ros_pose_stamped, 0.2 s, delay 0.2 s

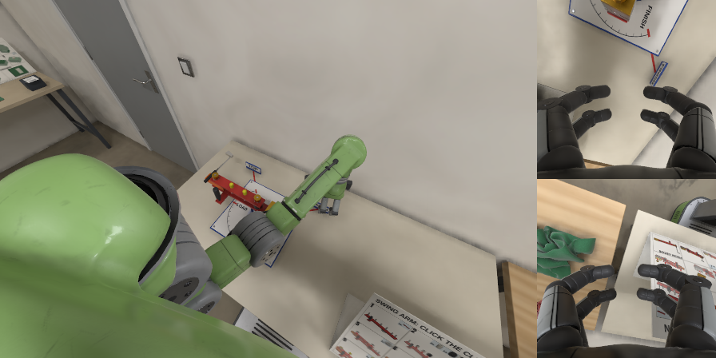R 216 -654 238, 0 1 -100, -30 95 1, 28, tips 18 -22 130, 18 22 130, -18 22 130, -18 -22 130. L 505 38 252, 0 1 -100, 94 34 0, 40, tips 18 28 130, 18 -28 130, -18 -28 130, -18 28 130. Base. Camera 99 25 855, 52 32 -79, 51 -86 -1
right_pose: {position: {x: 0.2161, y: -0.6542, z: 0.2381}, orientation: {x: 0.151, y: -0.989, z: -0.004, w: 0.000}}
right_gripper: {position: 0.0282}
right_thumb: {thumb_x: 0.0184, thumb_y: -0.0223, thumb_z: 0.1303}
right_index: {index_x: 0.0184, index_y: 0.0219, index_z: 0.1304}
right_middle: {middle_x: -0.0184, middle_y: 0.0216, middle_z: 0.1303}
right_ring: {ring_x: -0.0184, ring_y: -0.0221, ring_z: 0.1304}
left_pose: {position: {x: 0.5052, y: 0.0384, z: 0.2518}, orientation: {x: -0.573, y: -0.819, z: -0.003, w: 0.005}}
left_gripper: {position: 0.0398}
left_thumb: {thumb_x: 0.0183, thumb_y: 0.0280, thumb_z: 0.1303}
left_index: {index_x: 0.0184, index_y: -0.0278, index_z: 0.1301}
left_middle: {middle_x: -0.0184, middle_y: -0.0280, middle_z: 0.1304}
left_ring: {ring_x: -0.0184, ring_y: 0.0279, ring_z: 0.1304}
base: {forward: 0.0000, left: 0.0000, turn_left: 0.000}

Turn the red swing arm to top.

right_pose: {position: {x: 0.2147, y: -0.6481, z: 0.2426}, orientation: {x: 0.151, y: -0.989, z: -0.001, w: 0.000}}
right_gripper: {position: 0.0284}
right_index: {index_x: 0.0184, index_y: 0.0225, index_z: 0.1305}
right_middle: {middle_x: -0.0184, middle_y: 0.0216, middle_z: 0.1308}
right_ring: {ring_x: -0.0184, ring_y: -0.0224, ring_z: 0.1308}
left_pose: {position: {x: 0.5037, y: 0.0448, z: 0.2523}, orientation: {x: -0.573, y: -0.820, z: -0.001, w: 0.003}}
left_gripper: {position: 0.0400}
left_thumb: {thumb_x: 0.0183, thumb_y: 0.0279, thumb_z: 0.1303}
left_index: {index_x: 0.0184, index_y: -0.0276, index_z: 0.1299}
left_middle: {middle_x: -0.0184, middle_y: -0.0280, middle_z: 0.1303}
left_ring: {ring_x: -0.0184, ring_y: 0.0281, ring_z: 0.1304}
base: {forward: -0.0241, left: 0.0764, turn_left: -0.002}
